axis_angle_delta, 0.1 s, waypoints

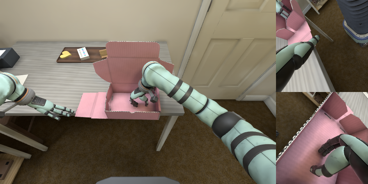R 476 -16 822, -6 -29 -95, 19 94 -30, 35, tips 13 15 104, 18 63 105, 3 64 105. L 412 380 836, -3 25 -97, -14 96 25, 23, tips 47 -87 63, 22 -118 85, 3 -128 86. Base. Head 0 43. Camera 152 0 1334, 62 0 -79, 0 -100 0

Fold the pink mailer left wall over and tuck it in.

right position: 0.0 -0.1 -0.8; rotation: -0.95 0.29 -0.09 0.8; gripper: 4.6; thumb: 0.0 0.0 0.0; index: 0.1 2.3 -0.1; middle: 0.1 0.1 0.0
left position: -0.1 1.6 -2.5; rotation: 0.70 0.38 -0.60 0.2; gripper: 2.3; thumb: 0.0 0.0 0.0; index: 0.0 -0.2 -0.3; middle: 0.0 0.0 0.0
base: 0.0 0.0 0.0
head: -0.3 0.6
